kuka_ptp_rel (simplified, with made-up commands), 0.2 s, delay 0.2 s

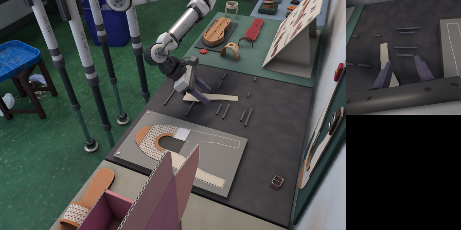R joints -30 101 106 127 128 99 -126, 710 -111 852, 63 35 -69, 47 -88 -2, 49. Torso joints 588. Base. Camera 1099 -760 1485, -46 55 -69, 80 60 -5

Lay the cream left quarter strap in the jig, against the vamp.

PTP_REL {A1 -1.44, A2 -0.71, A3 1.75, A4 0.39, A5 1.16, A6 -0.03, A7 -1.88}
